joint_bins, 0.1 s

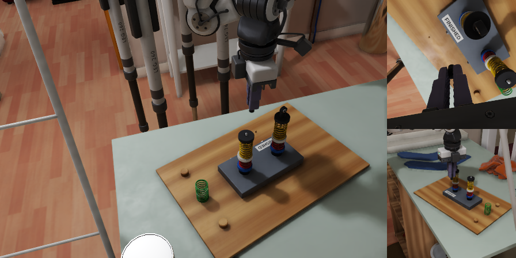R joints -39 114 73 108 61 97 -141, 634 -159 161, -1 -1 -100, 91 -41 0, 7. Torso joints 637. Base. Camera 1026 -535 624, -61 35 -71, 56 83 -8

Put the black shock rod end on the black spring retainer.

141 126 130 113 131 135 112 15 128 128 128 128
